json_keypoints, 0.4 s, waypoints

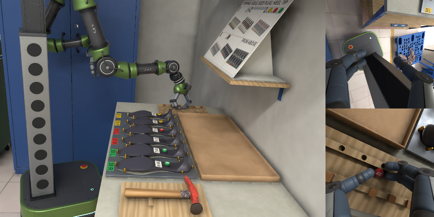R 581 -343 816, -10 -39 -91, -98 -14 17, 19, tips 0 -19 130, 12 18 130, -12 17 130. L 197 27 932, -3 -42 -91, -43 -81 39, 58, tips 0 39 146, 12 -37 147, -12 -37 147. Base. Camera -158 -1576 1321, 43 84 -33, 90 -42 9
{"right": {"points": [593.6, -295.3, 925.4, 600.7, -339.9, 812.4, 562.2, -345.5, 819.1], "thumb": [0.0, -18.9, 129.7], "index": [11.5, 17.9, 130.5], "middle": [-11.5, 17.4, 130.1]}, "left": {"points": [200.4, 77.4, 1040.7, 180.2, -5.3, 947.5, 213.8, 58.5, 916.6], "thumb": [0.0, 38.6, 145.8], "index": [11.5, -37.0, 146.9], "middle": [-11.5, -37.0, 146.6]}, "base": [0.0, 0.0, 0.000]}

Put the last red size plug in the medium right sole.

{"right": {"points": [593.5, -295.5, 925.0, 593.6, -341.1, 813.3, 569.1, -344.6, 817.5], "thumb": [0.0, -10.5, 129.7], "index": [11.5, 9.8, 130.5], "middle": [-11.5, 10.2, 130.8]}, "left": {"points": [200.6, 77.0, 1040.8, 180.4, -5.4, 947.4, 213.9, 58.3, 916.7], "thumb": [0.0, 38.5, 145.8], "index": [11.5, -37.5, 146.9], "middle": [-11.5, -36.5, 146.5]}, "base": [0.1, 0.1, 0.000]}
